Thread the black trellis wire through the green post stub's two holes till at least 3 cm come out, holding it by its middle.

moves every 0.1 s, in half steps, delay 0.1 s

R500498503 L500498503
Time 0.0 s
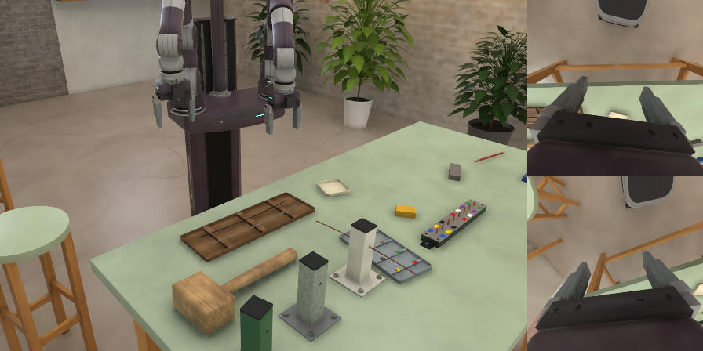C526 R433617573501600500586499551094e430524633 L517629593501600500586499550094e514535652

B501498501
B505493502
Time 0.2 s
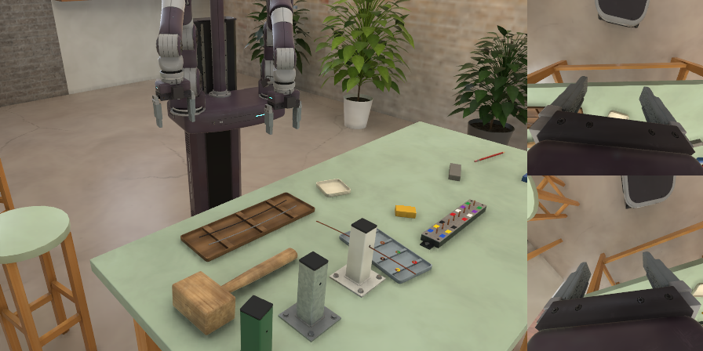C526 R433616573501600500586499551094e430524633 L517629593501600500586499550094e513535652

B510486504
B515479506
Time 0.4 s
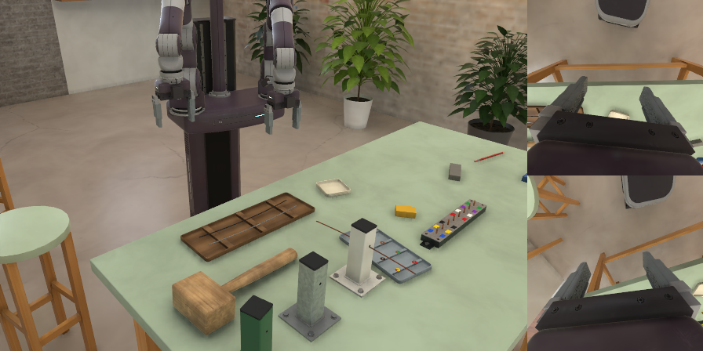C526 R433616571501600499586500551094e429524629 L517628591501600500586500551094e512535649

B520472509
B525466511
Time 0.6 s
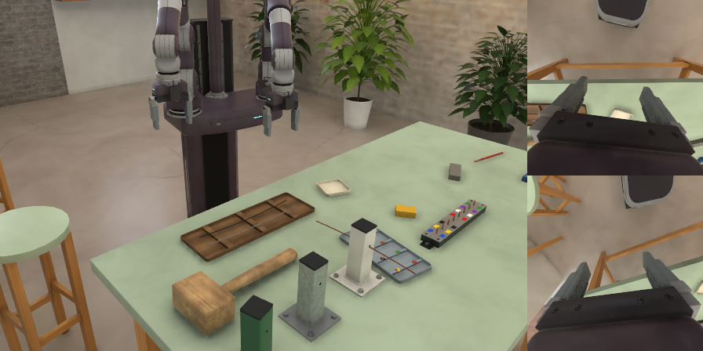C526 R431616563501600499585500552094e427524622 L515629584501600500585499552094e510535643

B529461512
B532457513
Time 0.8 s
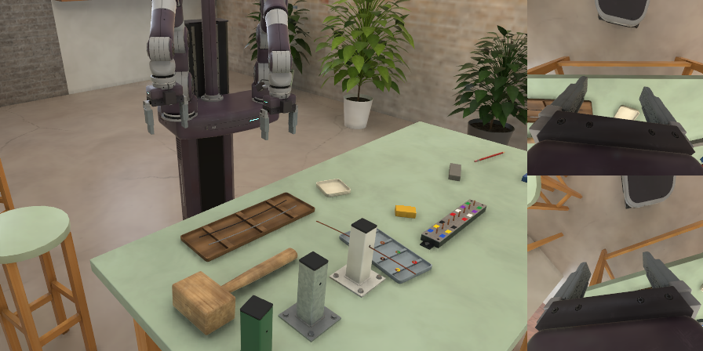C526 R429616553501600500584500554094e424524612 L512629575501600500585499553094e506535634

B535453515
B538449516
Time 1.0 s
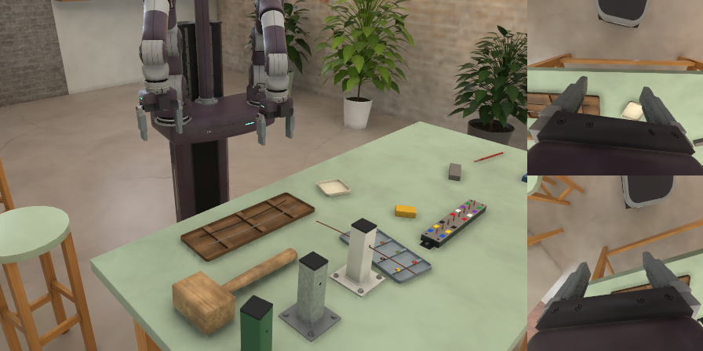C526 R427616540501600500583500556094e421524599 L510629565501600500583499555094e502535623

B540446517
B541445517
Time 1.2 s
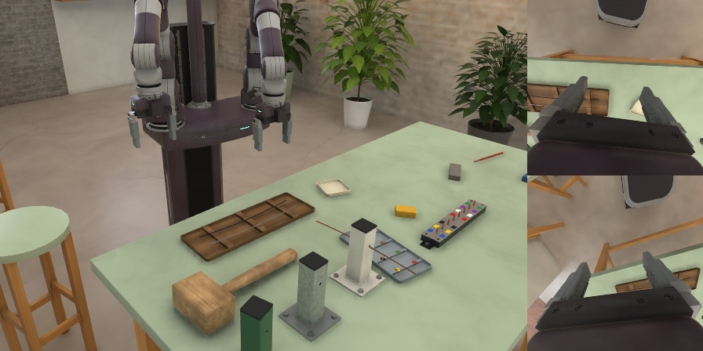C526 R425616526501600500582500558094e417524585 L507629552501600500582499557094e498535611

B542444517
B541444517
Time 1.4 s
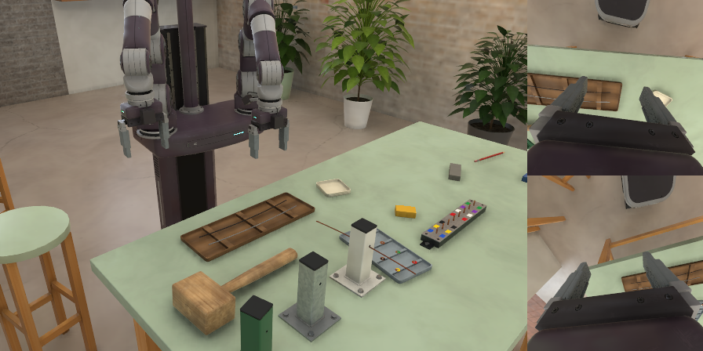C526 R423616510501600500580499560094e413524569 L504629539501600500580499560094e494535597

B540446517
B539448516
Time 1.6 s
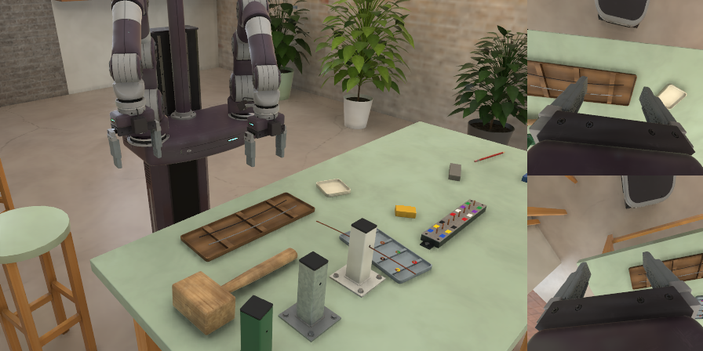C526 R421617495501600500578499562094e410524554 L502629526501600501579499562094e490535584

B536451515
B533454514
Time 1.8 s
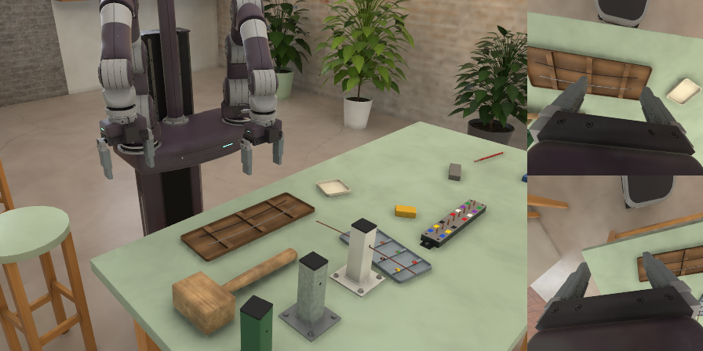C526 R420617482501600500577499564094e408524541 L500629515501600501577499564094e487535573

B530459513
B527464511
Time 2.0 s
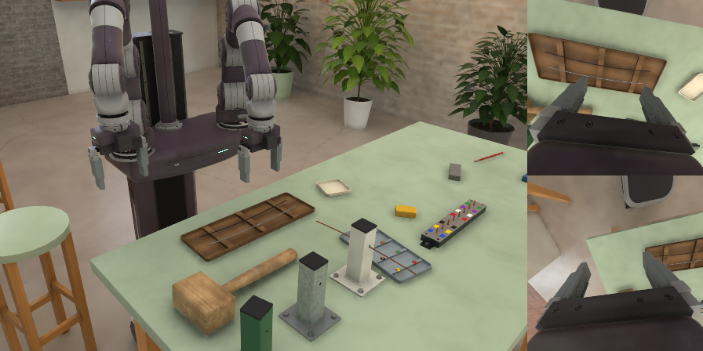C526 R420617470501600500576499565094e406524529 L499629505501600501576499565094e485535563

B523469510
B517476508
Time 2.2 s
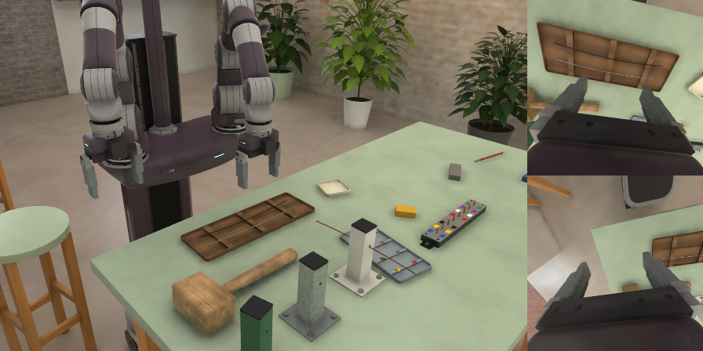C526 R420617462501600500575499566094e405524520 L498629497501600501575499566094e483535555

B512483505
B508490503
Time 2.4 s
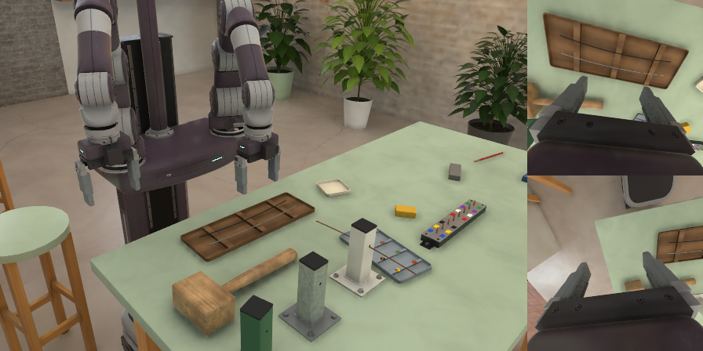C526 R419617457501600500574499567094e404524515 L498629493501600501574499567094e482535551

hold
hold
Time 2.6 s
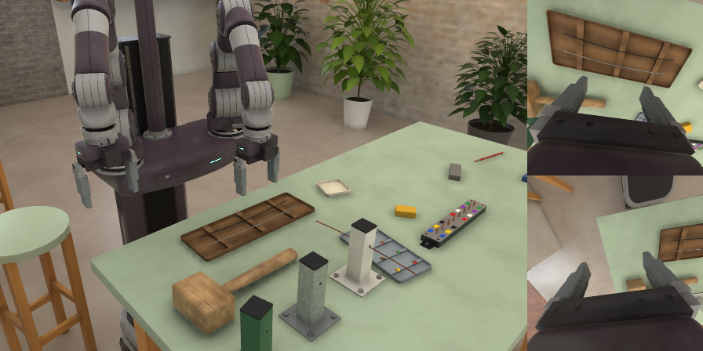C526 R420617456501600500574499567094e404524514 L498629492501600501574499567094e482535550

hold
hold
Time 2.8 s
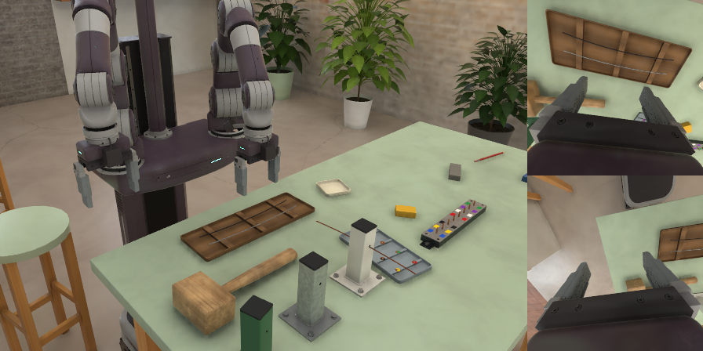C526 R420616456501600500574500567094e404524514 L498629493501600500574499567094e482535550

hold
hold
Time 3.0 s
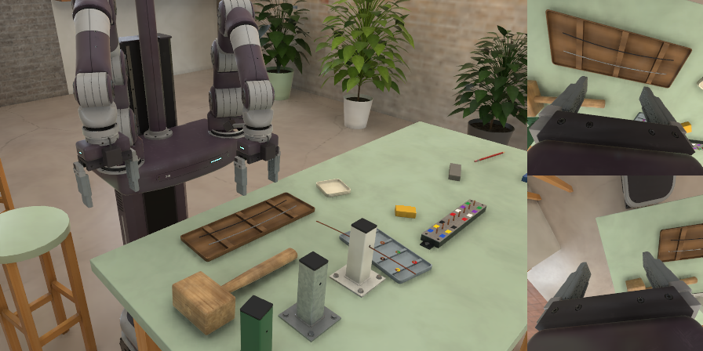C526 R420617456501600500574499567094e405524514 L498629492501600501574499567094e482535549

hold
R501498504500500500494 L501498504
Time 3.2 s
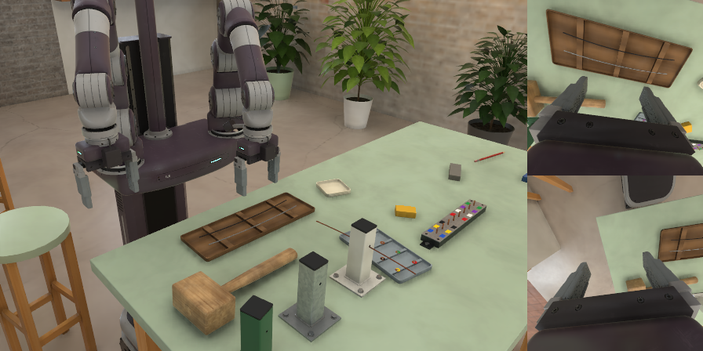C526 R420617456501600500574499567094e405524514 L498629492501600501574499567094e482535549

R508500509499496499500 L505498509
R517504515500490497492 L510498513
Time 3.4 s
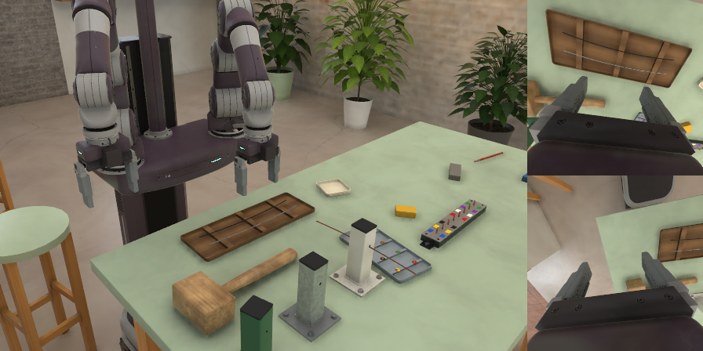C526 R420617456501600500573499568088e405524514 L498629493501600501574499567094e482535550

R528508520500482497500 L518496519
R538512528499476496493 L523496525
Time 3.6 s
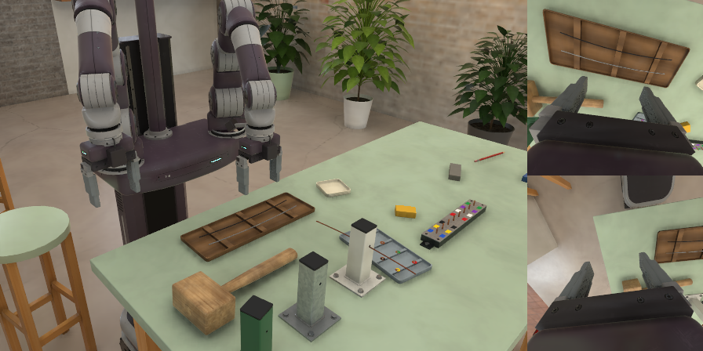C526 R423618458502600500569498573082e405524515 L500628495501600500574499567094e483535551

R546516534499472493500 L528496529
R551518537500468492494 L529496530
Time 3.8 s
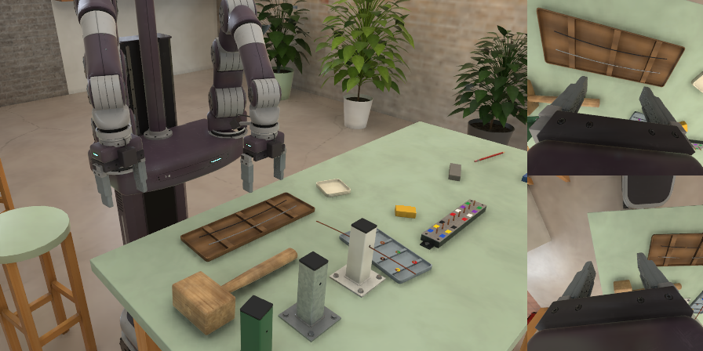C526 R428620462504600500560498580075e405524516 L503628498500600500574500567094e484534553

R556516538500466492500 L530496532
R557518540500464492494 L530496532
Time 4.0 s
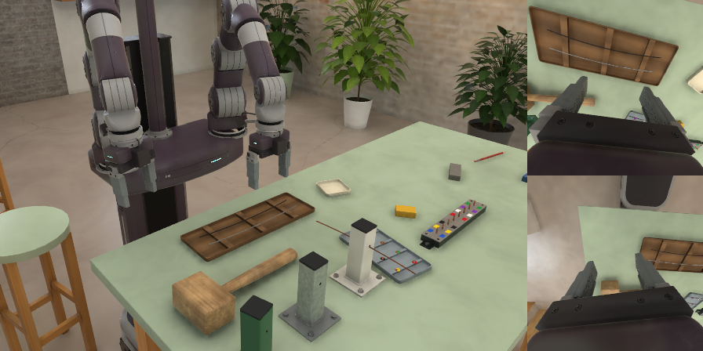C526 R434622466507600500550496587069e406524516 L507628501500600500574500567094e485533555

R556518538500464492500 L530496532
R556518538500466492494 L530498532
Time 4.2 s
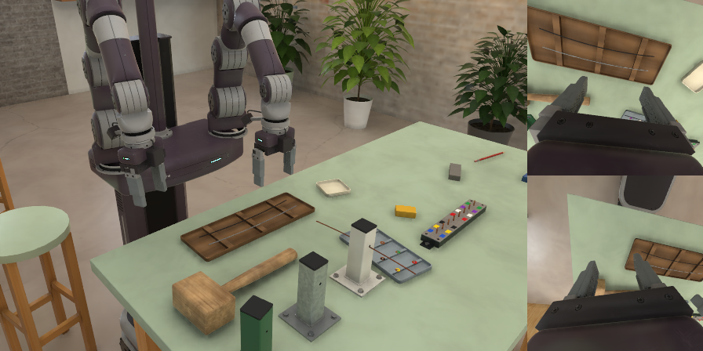C526 R440624470509600501537495593063e407524516 L510628504500600500574500567094e486532557

R557518540500466492500 L532496531
R557520540500464492494 L532496531
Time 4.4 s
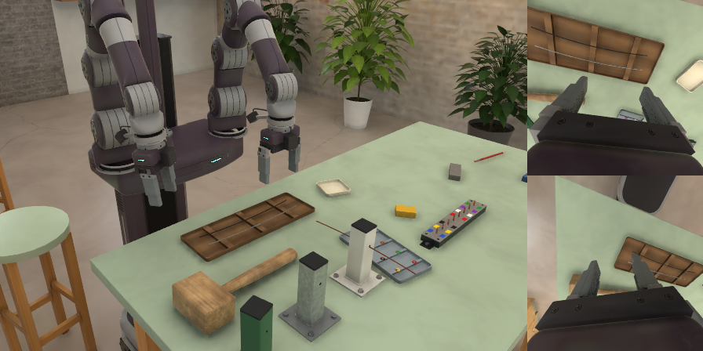C526 R447626474511599503525495597057e409525515 L513627508500600500574500567094e487532559

R557518540500464489500 L530496532
R554518540500466489494 L530496532
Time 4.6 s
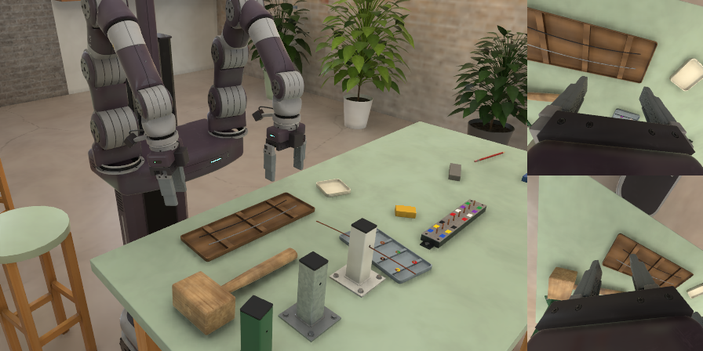C526 R453628478514599504511494599051e411525514 L517627511500600500574500567094e488531561

R554518540500466492500 L530496532
R554518540500466492494 L529496530
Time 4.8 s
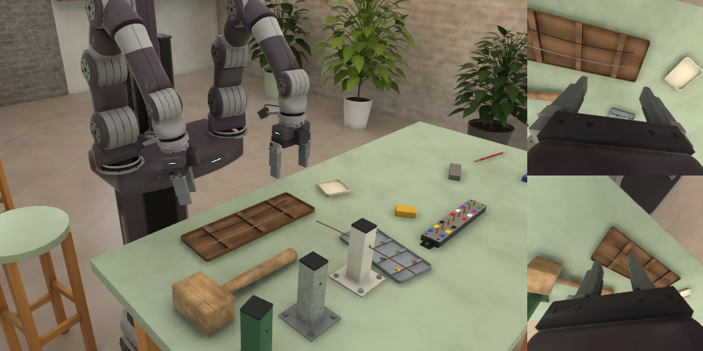C526 R459631482516599506498494600045e414526514 L520627514500600500574500567094e489531562

R556518538502466490500 L525496526
R557518540502466490494 L521496522
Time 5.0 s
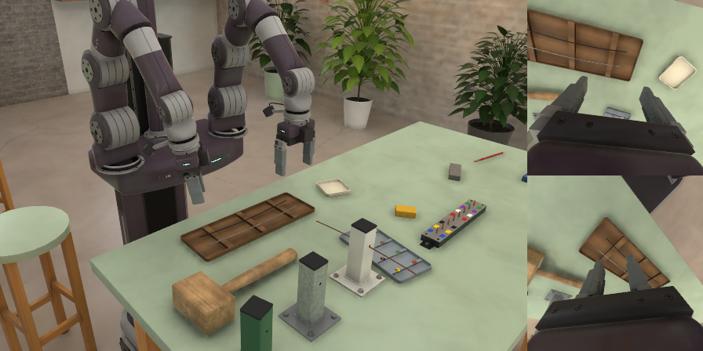C526 R465633486518598508485494599039e417527512 L523627517500600500574500567094e489531564

R554518540500466492500 L515498516
R554518540500464492494 L511498512
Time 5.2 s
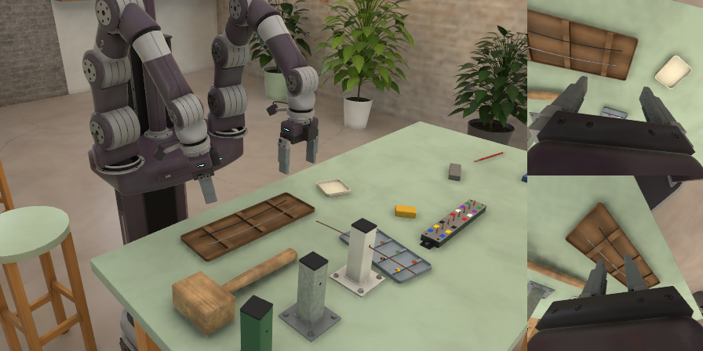C526 R471635491519598510472495596033e421528512 L525627519500600500574500567094e490530564

R554518540499464490500
R553522538500466489494
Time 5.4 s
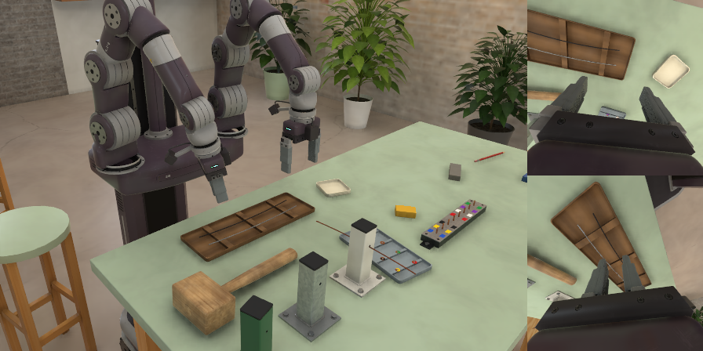C526 R477637495520597512459497591027e425530511 L526627520500600501574499567094e490530565

R551528537502466490500
R546532534500466492494
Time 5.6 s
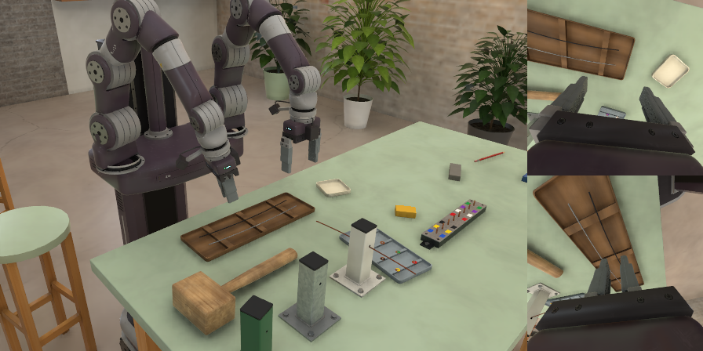C526 R483641499521597515448498585021e430532510 L526627520500600501574499567094e490530565

R531540523500474492500
R515542513500482494500
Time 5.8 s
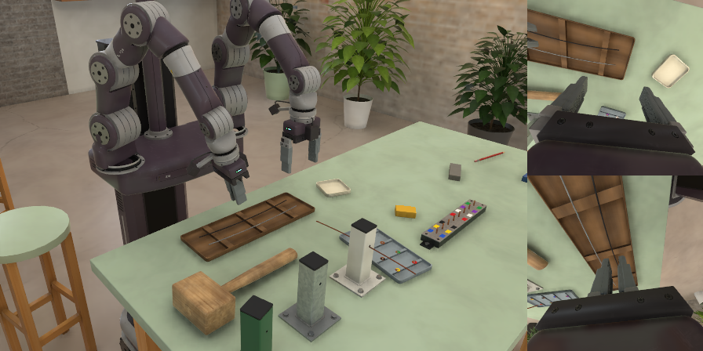C526 R487645502522596517439499579015e435535510 L526627520500600501574499567094e490530565

R504536507502490496500
R500524503500496497500
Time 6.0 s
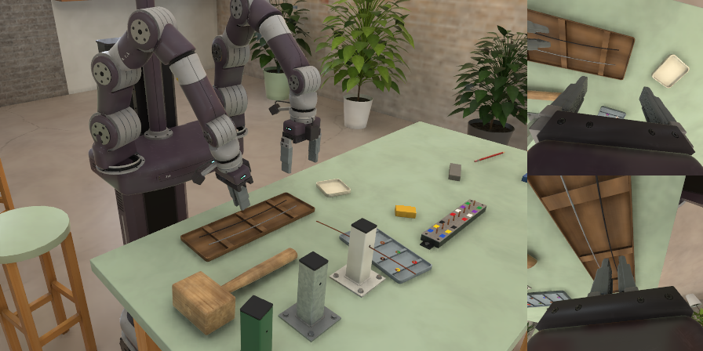C526 R488649502522596519435500576015e438538508 L526627520500600501574499567094e490530565

R497512500
hold
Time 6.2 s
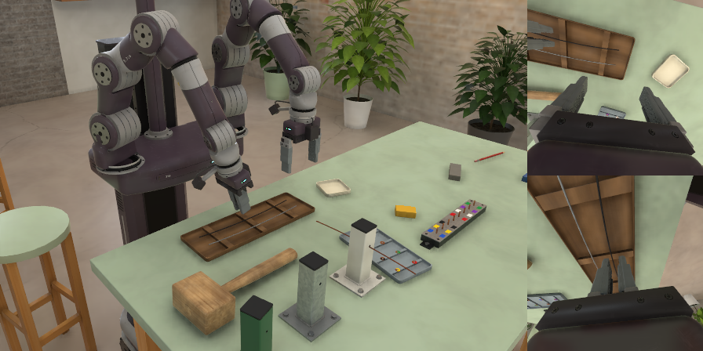C526 R487651502522596519435500576015e439539508 L526627520500600501574499567094e490530565

hold
hold
hold
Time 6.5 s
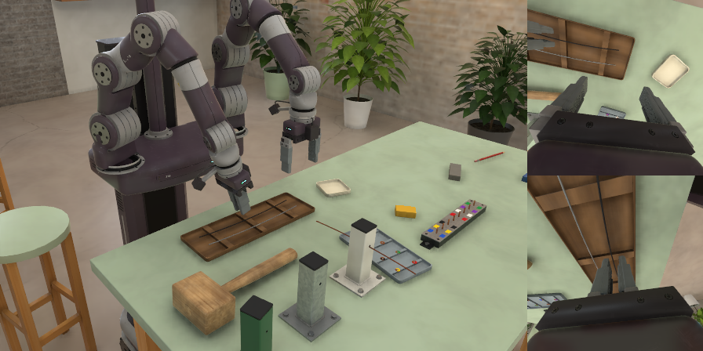C526 R487651502522596519435500576015e439539508 L526627520500600501574499567094e490530565

hold
R499498501
R499496501 L497496503
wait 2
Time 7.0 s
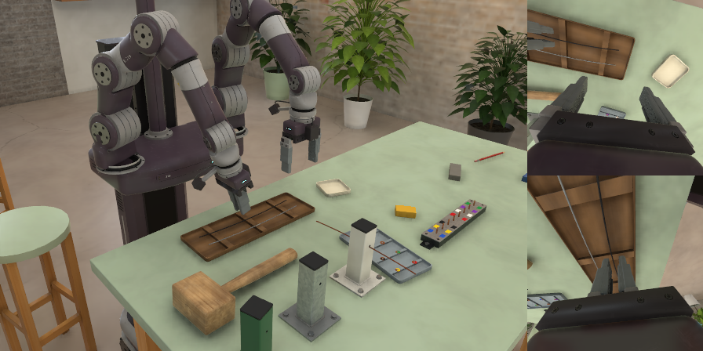C526 R487651502522596519435500576015e438539508 L526626520500600501574499567094e490530565

hold
R501510499e513506493
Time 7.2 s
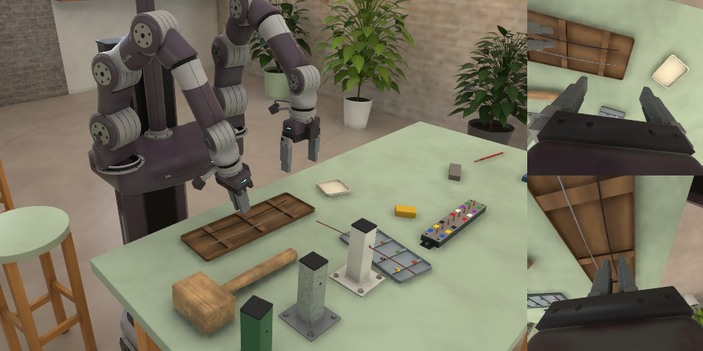C526 R487651502522596519435500576015e438539508 L526626520500600501574499567094e490530565

R503522497501502499500e520514489
R506528497e520520489
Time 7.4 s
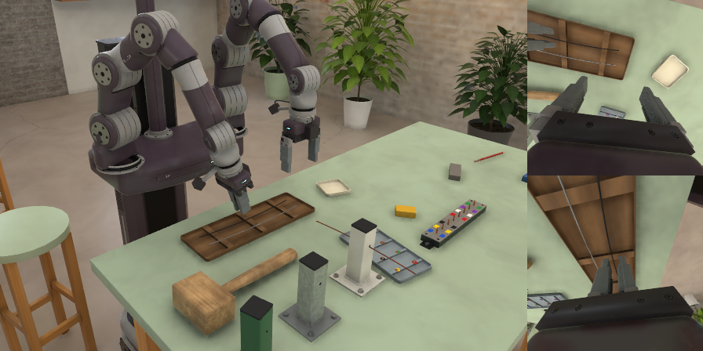C526 R488652502522596519435500576015e441540507 L526626520500600501574499567094e490530565

R504528496e517520489
R501522499e514514492
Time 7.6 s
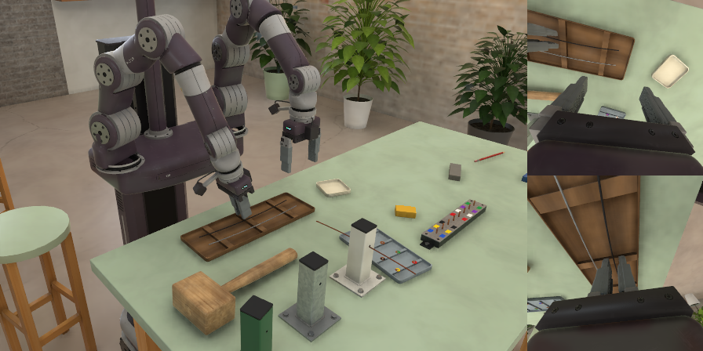C526 R489656501522596519436500577015e443542506 L526626520500600501574499567094e490530565

R499514501
R497508503
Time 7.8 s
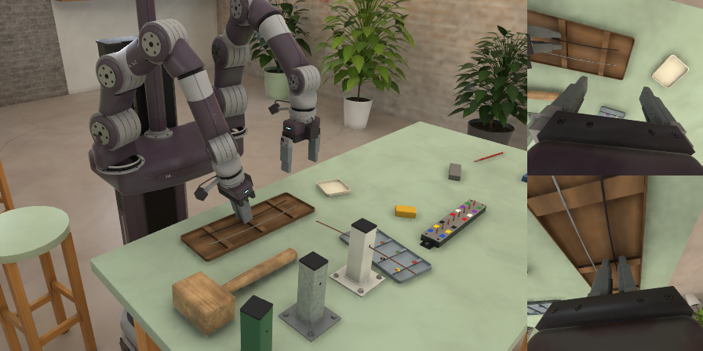C526 R489658501522596519436500577015e444544505 L526626520500600501574499567094e490530565

R499504501
hold
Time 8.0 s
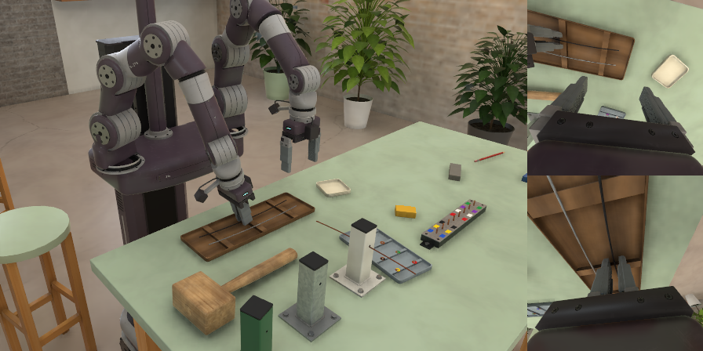C526 R489659501522596519436500577015e444544505 L526626520500600501574499567094e490530565

hold
R500498500500500500497
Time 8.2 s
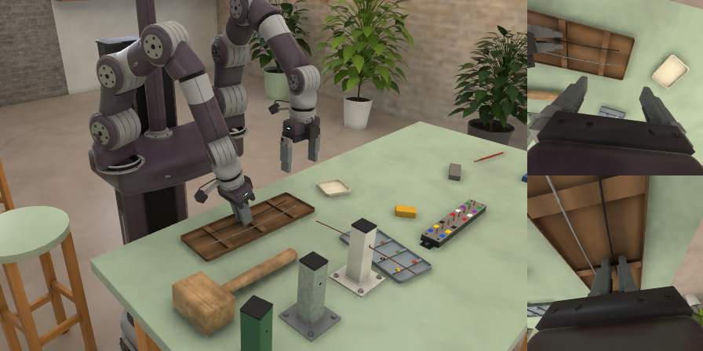C526 R489659501523596519436500577015e444544505 L526626520500600501574499567094e490530565

hold
R499500501500500500497
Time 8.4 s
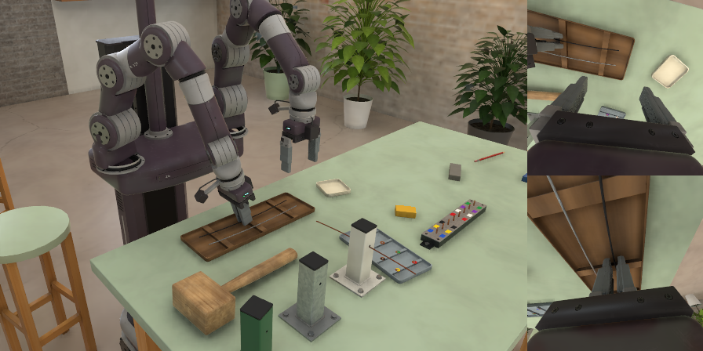C526 R489659501522596519436500577012e444544505 L526626520500600501574499567094e490530565

hold
R499498501500500500497
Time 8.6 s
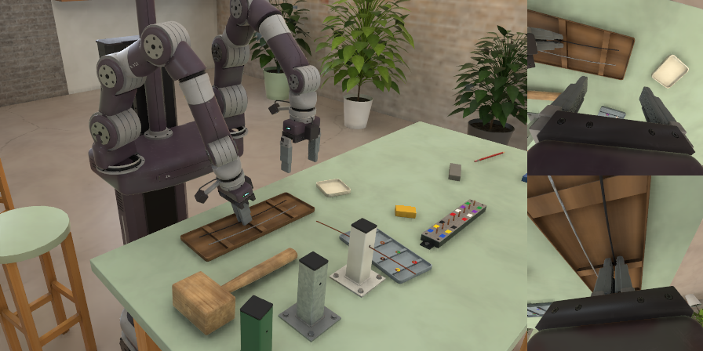C526 R489659501523596519436500577009e444544505 L526626520500600501574499567094e490530565

hold
R499498501500500500497
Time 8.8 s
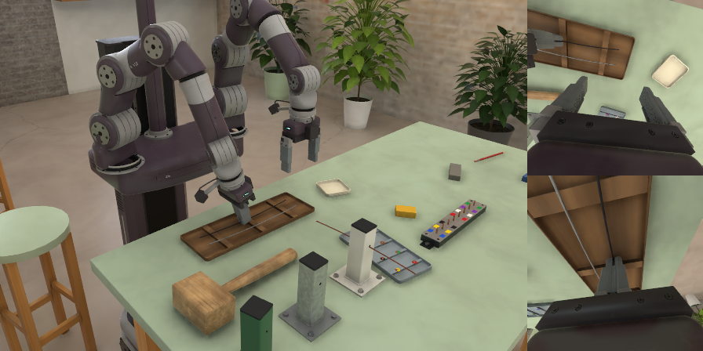C526 R489659501522596519436500577002e444544505 L526626520500600501574499567094e490530565

R497488500
R497474500
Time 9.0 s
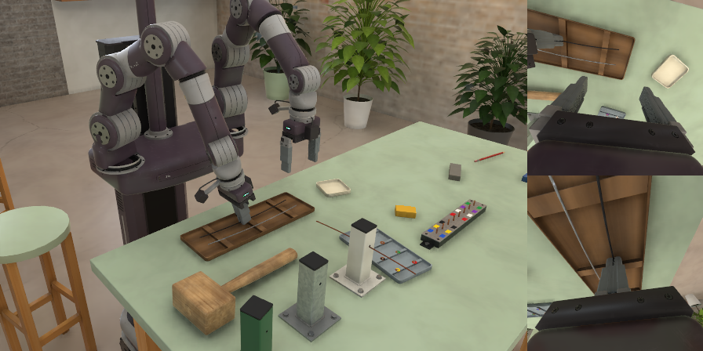C526 R489658501522596519436500577001e444543505 L526626520500600501574499567094e490530565

R497460500500500500507
R497452503
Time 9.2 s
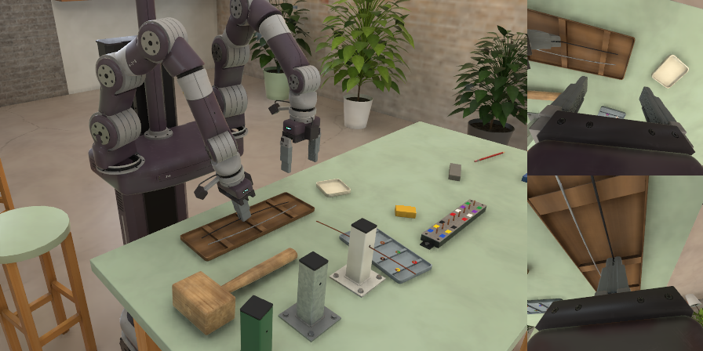C526 R489654501523596519436500577002e442541506 L526626520500600501574499567094e490530565

R500454500
R499466501
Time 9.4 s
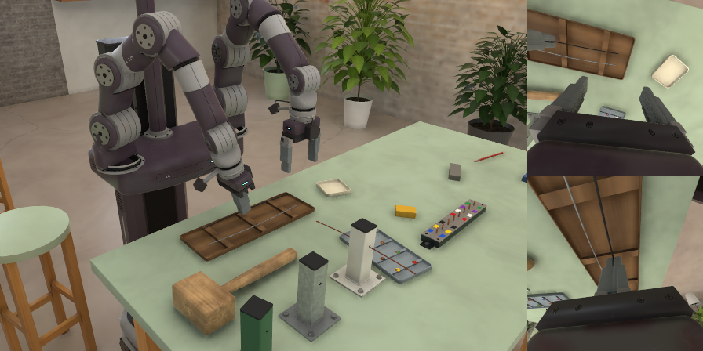C526 R489649501523596519436500577002e439538507 L526626520500600501574499567094e490530565

R499480501500500500500
hold
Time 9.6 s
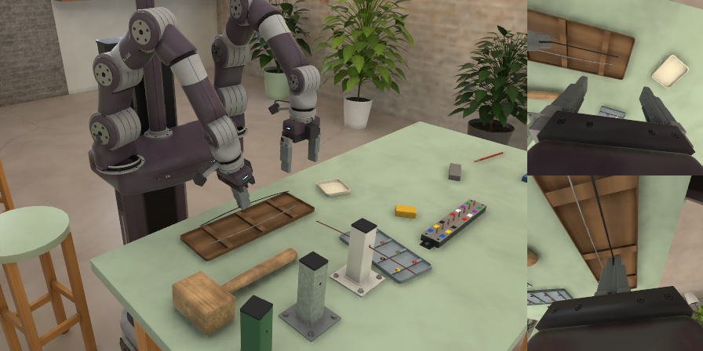C526 R489647501523596519436500577002e437537508 L526626520500600501574499567094e490530565

hold
hold
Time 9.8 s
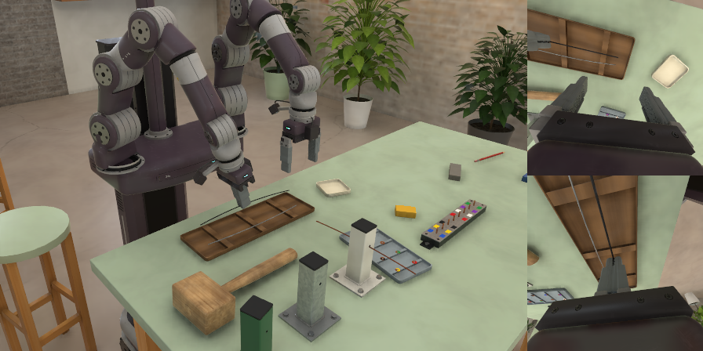C526 R489647501522596519436500577002e437537508 L526626520500600501574499567094e490530565

hold
hold
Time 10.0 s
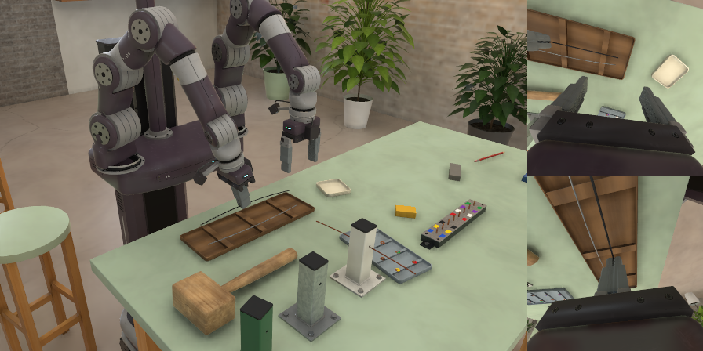C526 R489647501523596519436500577002e437537508 L526626520500600501574499567094e490530565

hold
hold
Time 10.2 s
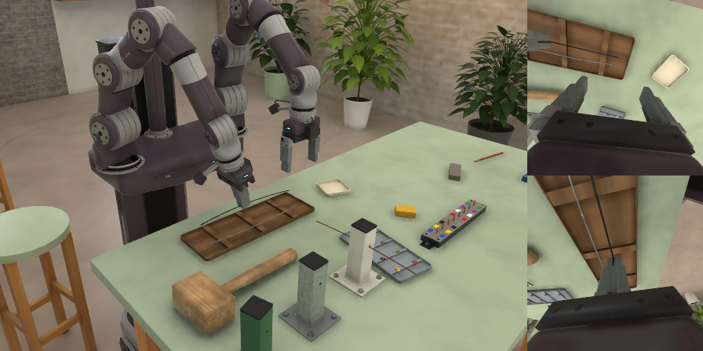C526 R489647501523596519436500577002e437537508 L526626520500600501574499567094e490530565

hold
hold
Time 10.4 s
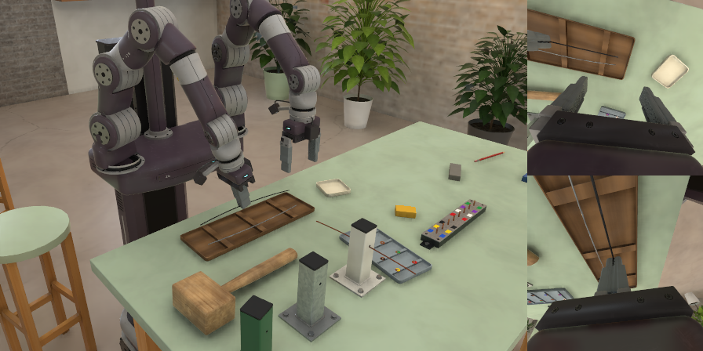C526 R489647501523596519436500577002e437537508 L526626520500600501574499567094e490530565

hold
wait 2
R493498490500506500500 L493498487497498500500
